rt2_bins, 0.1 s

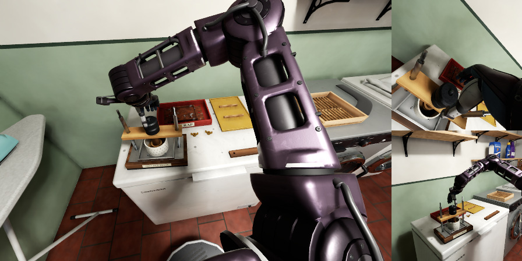R 543 -91 233, 0 0 -100, 90 -44 0, 73, tips 13 -4 104, 18 82 105, 3 82 106, -11 82 102, -23 82 89. Base. Head -30 46. Camera 120 -42 571, 59 -35 -73, -50 -86 0

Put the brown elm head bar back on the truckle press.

0 128 128 128 128 128 128 23 128 128 128 128 128 128 128 128 128 128 128 128 128 128 128 128 128 128 128 128
